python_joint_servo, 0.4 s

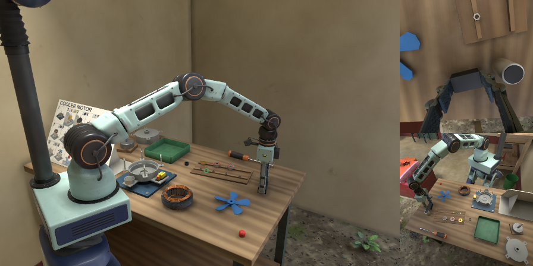R joints -2 66 -18 58 20 58 38, 678 -74 29, 0 0 -100, 81 59 0, 57. Torso joints 392. Base. Camera -184 -870 742, 52 76 -39, 82 -57 0
arm.servo_j([-0.035, 1.149, -0.316, 1.019, 0.342, 1.020, 0.655])
arm.gripper.move(0.057)
torso.move(0.392)
base.move(0.000, 0.000, 0.000)

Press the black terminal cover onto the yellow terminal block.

arm.gripper.move(0.046)
